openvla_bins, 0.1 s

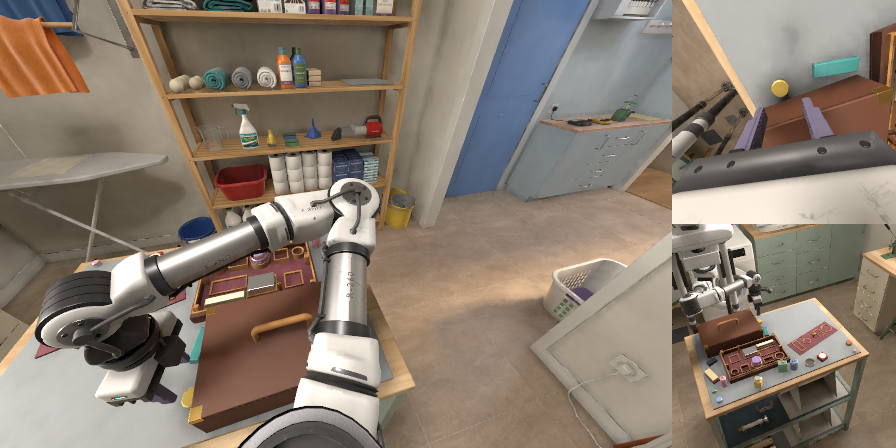R -284 269 395, -1 78 63, -14 -62 77, 50. Base. Camera 569, 0 -78 -62

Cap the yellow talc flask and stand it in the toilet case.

129 138 134 128 128 128 116 128 128 128
